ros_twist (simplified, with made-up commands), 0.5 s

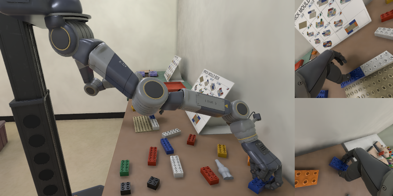R 594 -536 19, 1 0 -100, 19 -98 0, 25, tips 15 27 125, 24 67 125, 7 67 125, -10 41 56, -22 42 51. L 483 63 45, -1 1 -100, -98 21 1, 38, tips 16 -21 125, 24 -74 125, 6 -74 125, -10 -41 66, -22 -40 59. Base. Camera 97 -820 465, 33 89 -32, 93 -36 -3

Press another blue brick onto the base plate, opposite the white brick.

right_twist: {linear: {x: -0.002, y: -0.001, z: 0.009}, angular: {x: 0.00, y: 0.00, z: 0.00}}
right_gripper: {position: 0.010}
right_thumb: {thumb_x: 0.000, thumb_y: 0.000, thumb_z: 0.000}
right_index: {index_x: 0.000, index_y: 0.000, index_z: 0.000}
right_middle: {middle_x: 0.000, middle_y: 0.000, middle_z: 0.000}
right_ring: {ring_x: -0.002, ring_y: 0.003, ring_z: -0.001}
right_little: {little_x: 0.000, little_y: 0.000, little_z: 0.000}
left_twist: {linear: {x: 0.000, y: -0.001, z: 0.011}, angular: {x: 0.00, y: 0.00, z: -0.03}}
left_gripper: {position: 0.052}
left_thumb: {thumb_x: -0.001, thumb_y: 0.021, thumb_z: -0.002}
left_index: {index_x: 0.000, index_y: -0.019, index_z: 0.000}
left_middle: {middle_x: 0.000, middle_y: -0.018, middle_z: 0.000}
left_ring: {ring_x: 0.000, ring_y: 0.000, ring_z: 0.000}
left_little: {little_x: 0.000, little_y: 0.000, little_z: 0.000}
cmd_vel: {linear: {x: 0.000, y: 0.000}, angular: {z: 0.000}}
